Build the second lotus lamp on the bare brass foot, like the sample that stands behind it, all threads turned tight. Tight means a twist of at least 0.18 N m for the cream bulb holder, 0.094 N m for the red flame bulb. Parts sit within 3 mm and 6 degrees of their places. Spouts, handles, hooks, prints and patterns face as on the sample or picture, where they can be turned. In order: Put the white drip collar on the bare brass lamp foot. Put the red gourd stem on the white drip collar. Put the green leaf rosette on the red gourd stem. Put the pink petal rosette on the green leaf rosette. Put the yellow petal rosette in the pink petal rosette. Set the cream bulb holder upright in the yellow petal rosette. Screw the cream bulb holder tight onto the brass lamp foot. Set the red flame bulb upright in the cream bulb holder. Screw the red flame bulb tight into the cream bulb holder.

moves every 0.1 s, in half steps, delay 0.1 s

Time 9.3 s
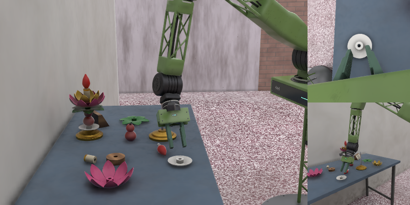C516 R520641571513581442402500479036e543479620

R503526482
R505532476
R505532476
R504528479
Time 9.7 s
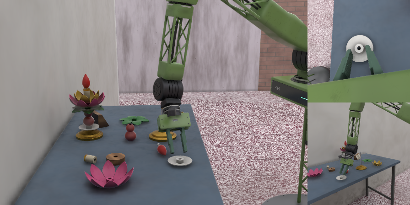C516 R521646567513581442402500479036e541483616

R502518487
R501510495
hold
hold
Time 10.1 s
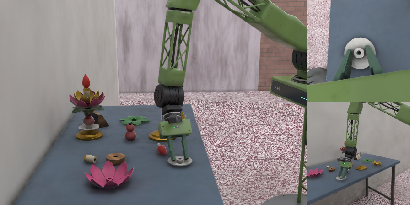C516 R522650565513581442402500479036e540487613

R499500498498500501487
hold
R500500500
hold
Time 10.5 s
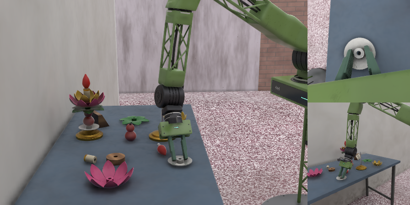C516 R521650564512580442402499479026e540487613

R500500500500500500496
hold
hold
hold
R501492502
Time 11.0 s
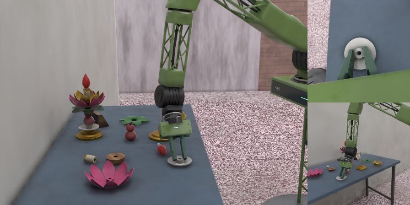C516 R522650564512580442402499479025e540487613

R499480503
R499462510
R496446521
R492432539
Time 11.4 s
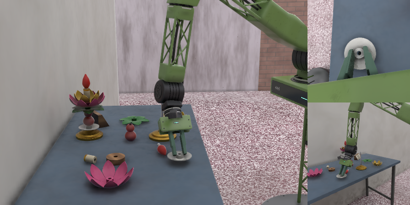C516 R521645566512580442402499479025e542484615

R489426553
R488426563
R486428568
R485432573
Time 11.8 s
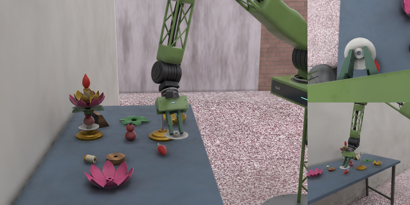C516 R519629578512580442402499479025e547470626

R484436576
R485438578
R483440579
R482442582
